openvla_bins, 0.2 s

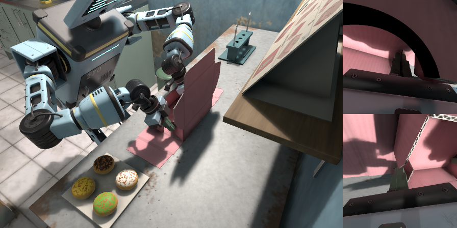R -2 53 852, 52 61 59, 20 -77 61, 0. L 125 -55 1001, 58 72 38, 36 -64 68, 2. Camera 657, -3 -74 -67

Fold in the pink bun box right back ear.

150 119 137 137 138 145 1 128 128 128 128 128 128 0
